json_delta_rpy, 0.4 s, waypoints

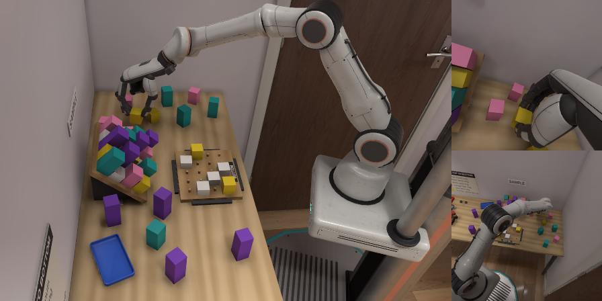R 801 -87 85, 3 17 -99, 100 4 3, 30, tips 22 39 176, 33 90 178, 9 92 177, -14 60 80, -31 60 72. Base. Camera 381 932 892, 8 -75 -66, -97 -20 12

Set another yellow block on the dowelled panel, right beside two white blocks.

{"arm": {"position": {"x": -137.9, "y": 35.6, "z": 18.9}, "rotation": {"roll": 0.6, "pitch": 0.4, "yaw": 7.0}, "grip": 0.11, "thumb": {"thumb_x": 3.0, "thumb_y": 32.0, "thumb_z": -10.1}, "index": {"index_x": -1.8, "index_y": -16.5, "index_z": -5.3}, "middle": {"middle_x": -1.2, "middle_y": -14.4, "middle_z": -6.0}, "ring": {"ring_x": -0.2, "ring_y": 0.3, "ring_z": -0.2}, "little": {"little_x": 0.5, "little_y": 0.0, "little_z": -0.2}}, "base": {"forward": -0.1, "left": -0.1, "turn_left": 0.0}}
